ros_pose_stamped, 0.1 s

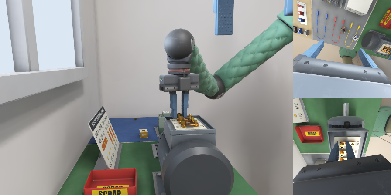R 696 -76 229, 0 0 -100, -99 -16 0, 22. L 734 350 432, 0 0 -100, 0 -100 0, 110. Base. Camera 861 558 389, -10 -98 -16, -99 11 -3
right_pose: {position: {x: 0.6957, y: -0.0755, z: 0.2294}, orientation: {x: 0.760, y: -0.650, z: 0.001, w: 0.002}}
right_gripper: {position: 0.0217}
left_pose: {position: {x: 0.7338, y: 0.3500, z: 0.4317}, orientation: {x: 1.000, y: 0.000, z: -0.001, w: 0.001}}
left_gripper: {position: 0.1100}
base: {forward: 0.0000, left: 0.0000, turn_left: 0.000}

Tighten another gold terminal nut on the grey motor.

right_pose: {position: {x: 0.6951, y: -0.0760, z: 0.2302}, orientation: {x: 0.757, y: -0.653, z: 0.001, w: -0.002}}
right_gripper: {position: 0.0271}
left_pose: {position: {x: 0.7337, y: 0.3500, z: 0.4319}, orientation: {x: 1.000, y: 0.000, z: -0.001, w: 0.000}}
base: {forward: -0.0001, left: 0.0000, turn_left: 0.000}
